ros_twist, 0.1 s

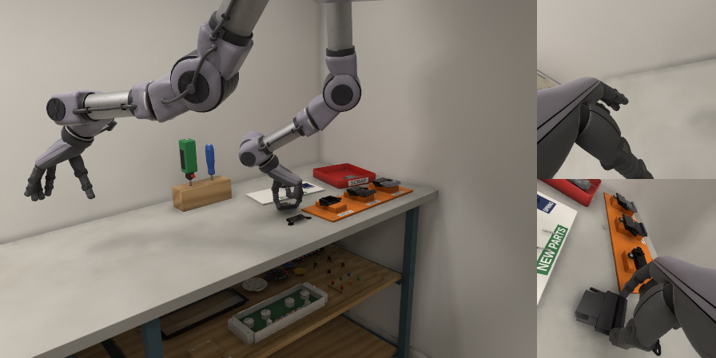R 171 -416 830, 0 1 -100, -96 -28 0, 30, tips 14 14 124, 23 73 125, 5 44 69, -11 40 60, -27 38 55. L 623 5 996, 0 0 -100, -100 0 0, 96, tips 15 12 123, 26 -105 124, 5 -106 125, -16 -106 122, -40 -102 103. Base. Camera -12 842 1298, 18 -94 -29, -98 -18 -3

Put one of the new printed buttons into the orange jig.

right_twist: {linear: {x: 0.002, y: 0.000, z: 0.041}, angular: {x: 0.00, y: 0.00, z: 0.00}}
right_gripper: {position: 0.015}
right_thumb: {thumb_x: 0.000, thumb_y: 0.000, thumb_z: 0.000}
right_index: {index_x: 0.000, index_y: 0.000, index_z: 0.000}
right_middle: {middle_x: 0.000, middle_y: 0.000, middle_z: 0.000}
right_ring: {ring_x: 0.000, ring_y: 0.000, ring_z: 0.000}
right_little: {little_x: 0.000, little_y: 0.000, little_z: 0.000}
left_twist: {linear: {x: 0.000, y: 0.000, z: 0.000}, angular: {x: 0.00, y: 0.00, z: 0.00}}
left_gripper: {position: 0.096}
left_thumb: {thumb_x: 0.000, thumb_y: 0.000, thumb_z: 0.000}
left_index: {index_x: 0.000, index_y: 0.000, index_z: 0.000}
left_middle: {middle_x: 0.000, middle_y: 0.000, middle_z: 0.000}
left_ring: {ring_x: 0.000, ring_y: 0.000, ring_z: 0.000}
left_little: {little_x: 0.000, little_y: 0.000, little_z: 0.000}
cmd_vel: {linear: {x: 0.000, y: 0.000}, angular: {z: 0.00}}
